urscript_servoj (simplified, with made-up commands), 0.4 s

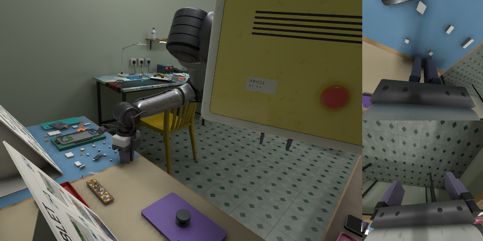R joints 81 18 -116 99 -104 64 -94, 448 -34 908, 0 0 -100, 0 -100 0, 94. L joints 63 5 136 130 -41 -80 -62, 92 461 862, 0 0 -100, 100 -2 0, 11. Torso joints 445. Base. Camera -499 28 1310, 87 34 -37, 40 -91 9
right: servoj([1.4112, 0.3073, -2.0186, 1.7204, -1.8196, 1.1117, -1.6346])
right: rq_move(0)
left: servoj([1.0941, 0.0903, 2.3666, 2.2701, -0.7228, -1.4002, -1.0881])
left: rq_move(225)
set_torso([0.445])
set_base([0.000, 0.000, 0.0000])

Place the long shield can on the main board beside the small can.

right: servoj([1.4132, 0.3076, -2.0176, 1.7177, -1.8170, 1.1126, -1.6386])
left: servoj([1.1465, 0.1188, 2.3940, 2.2619, -0.7369, -1.3411, -0.9392])
set_base([0.000, 0.000, -0.0001])
